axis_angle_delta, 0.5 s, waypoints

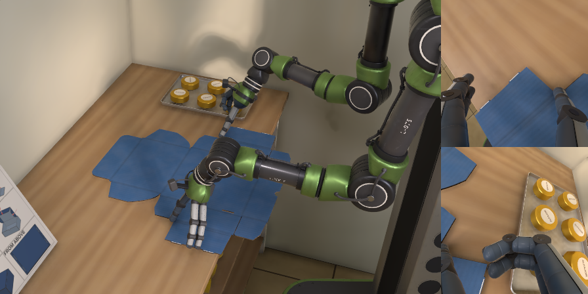R 461 -432 41, 60 -34 -73, -5 -92 39, 67, tips 0 -106 124, 12 -22 97, -12 -22 98. L 562 125 34, 30 37 -88, 38 -89 -25, 126, tips 0 76 146, 12 -74 147, -12 -74 147. Base. Camera 524 1234 1094, -3 -81 -59, -100 2 4

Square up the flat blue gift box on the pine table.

right position: -2.5 0.0 -0.1; rotation: -0.46 0.88 0.05 0.3; gripper: 6.3; thumb: 0.0 0.4 0.4; index: 0.0 0.0 0.0; middle: 0.0 0.0 0.0
left position: -2.5 0.1 -0.1; rotation: 0.67 0.74 -0.03 0.7; thumb: 0.0 -0.1 0.0
base: 0.0 0.0 0.0
